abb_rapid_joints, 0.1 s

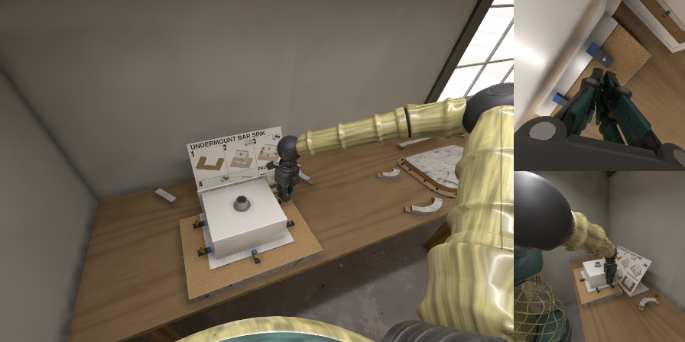R joints 113 56 46 113 -87 -63 -151, 662 -326 953, 0 0 -100, 38 -92 0, 3. Torso joints 753. Base. Head -19 41. Camera 130 -29 1609, 71 -24 -66, -32 -95 0
MoveAbsJ [113.4,56.1,46.1,113.5,-87.3,-62.8,-150.6], vmax, fine, tool0;
g_MoveTo 3.0;
Set_torso [752.9];
Set_base [0.0,0.0,0.0];
Set_head [-18.9,41.2];

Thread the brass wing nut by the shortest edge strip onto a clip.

MoveAbsJ [113.3,56.2,45.9,113.5,-87.4,-62.6,-151.7], vmax, fine, tool0;
g_MoveTo 0.0;
